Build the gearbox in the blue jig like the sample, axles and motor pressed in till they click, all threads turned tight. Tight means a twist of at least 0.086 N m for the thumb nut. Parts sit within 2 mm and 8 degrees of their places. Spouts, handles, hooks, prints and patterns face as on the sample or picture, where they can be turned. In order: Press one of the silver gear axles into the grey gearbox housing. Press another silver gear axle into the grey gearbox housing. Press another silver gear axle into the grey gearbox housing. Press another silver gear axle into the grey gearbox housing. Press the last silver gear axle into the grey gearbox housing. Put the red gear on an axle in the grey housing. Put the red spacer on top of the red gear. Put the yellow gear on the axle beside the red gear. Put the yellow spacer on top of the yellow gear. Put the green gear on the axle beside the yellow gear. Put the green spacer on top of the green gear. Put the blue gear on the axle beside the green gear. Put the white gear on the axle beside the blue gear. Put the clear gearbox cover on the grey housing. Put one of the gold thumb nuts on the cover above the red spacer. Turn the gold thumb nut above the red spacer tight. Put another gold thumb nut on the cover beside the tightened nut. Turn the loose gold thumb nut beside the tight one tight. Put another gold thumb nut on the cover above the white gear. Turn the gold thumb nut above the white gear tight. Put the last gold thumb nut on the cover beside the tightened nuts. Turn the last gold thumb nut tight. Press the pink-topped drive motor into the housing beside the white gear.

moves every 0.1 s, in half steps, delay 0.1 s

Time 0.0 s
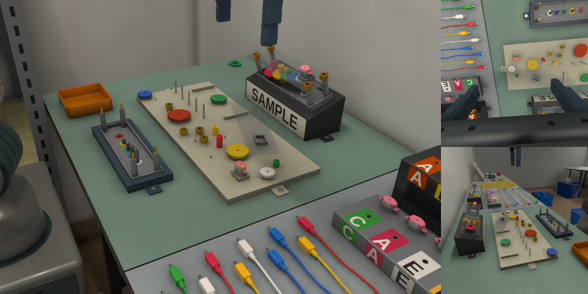C532 R508547403499600500450499587110e423503396

hold
R498502506
R490512524
R475526559502500501500
R455544593
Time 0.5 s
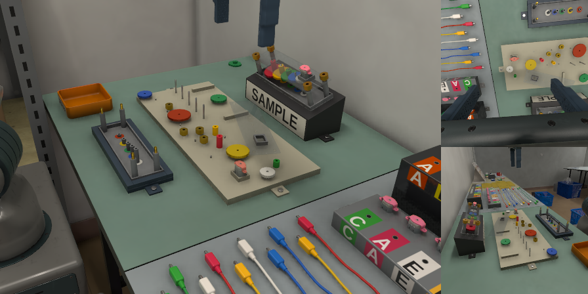C532 R507548406499600501450499587110e422503397

R434558615
R413566621501502498500
R401568613
R401564592500502500500
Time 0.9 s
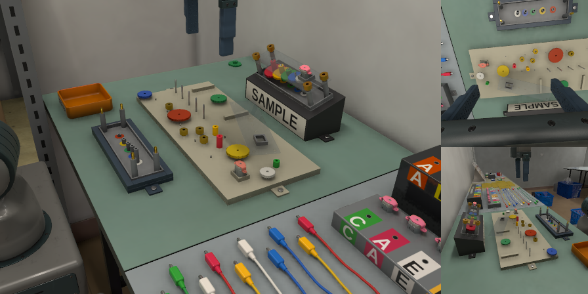C532 R489562432500600501451499587110e409502397

R417554568
R443536540500500500500
R474516517500500500500
R492504504
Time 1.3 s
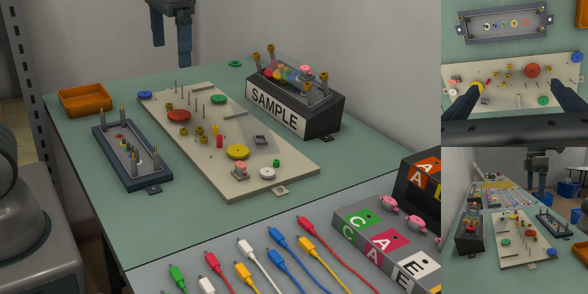C532 R477570441500600500452500587110e403502395

hold
hold
R508512507500500500460
R518528516499500502460
R530548531499500502460
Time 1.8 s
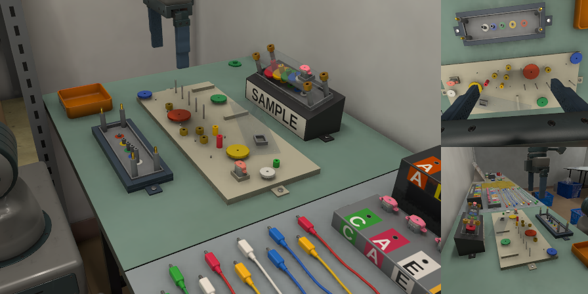C532 R477571442500600500452500588107e403502395

R540564540500498500460
R544574546500498500460
R544578548502498501477
R538574539
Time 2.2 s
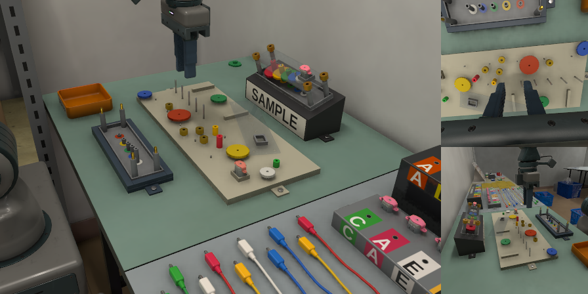C532 R485586451499600499451500587016e419503403

R528566530
R517556518501500498500
R510548509
R503540503
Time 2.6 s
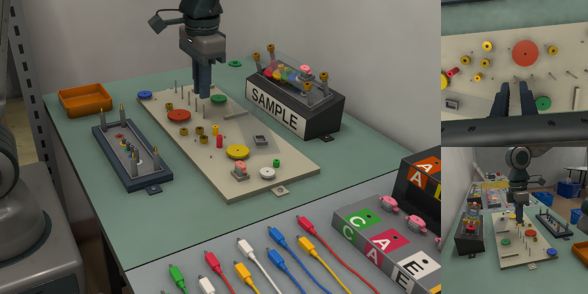C532 R490598456499600500451499587015e427505407

R500532500
R500518500
R500508500
hold
